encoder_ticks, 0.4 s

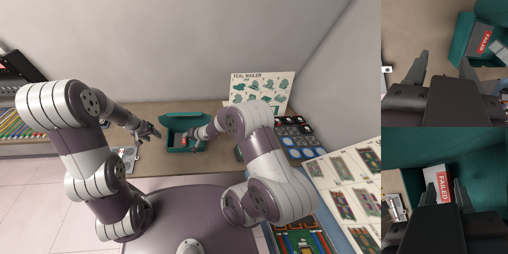R joints -12 -2 60 99 113 24 -86, 439 -24 906, 43 48 -77, -5 -83 -55, 36. L joints 8 25 -6 129 40 34 -43, 415 161 961, 14 -34 -93, -2 -94 34, 60. Torso joints 673. Base. Head -5 52. Camera 17 -6 1542, 61 -5 -79, -9 -100 0
1915,2022,2725,3172,3334,2326,1071,36,2144,2334,1976,3513,2507,2430,1563,60,673,0,0,2048,1992,2639

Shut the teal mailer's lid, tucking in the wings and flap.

2011,2013,2555,3323,3108,2341,1205,40,2144,2334,1976,3513,2506,2430,1564,60,673,0,0,2048,1992,2639
